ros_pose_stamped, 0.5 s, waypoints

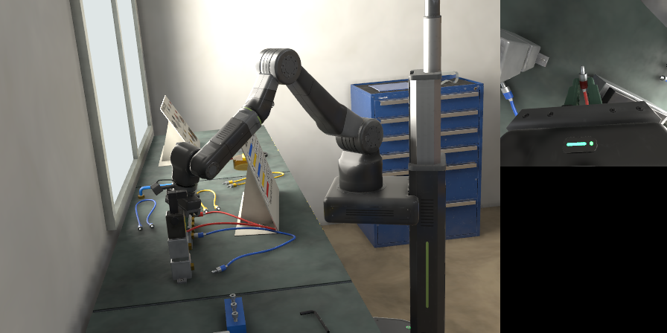R 515 494 75, 23 -1 -97, 80 -56 20, 14. Base. Camera -164 1883 678, 30 -92 -27, -95 -29 -8
pose: {position: {x: 0.5149, y: 0.4943, z: 0.0750}, orientation: {x: 0.878, y: 0.463, z: 0.103, w: 0.058}}
gripper: {position: 0.0138}
base: {forward: 0.0000, left: 0.0000, turn_left: 0.000}

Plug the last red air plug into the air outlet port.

pose: {position: {x: 0.5363, y: 0.4177, z: 0.2095}, orientation: {x: 0.910, y: 0.404, z: 0.081, w: 0.049}}
gripper: {position: 0.0000}
base: {forward: 0.0001, left: 0.0000, turn_left: 0.000}
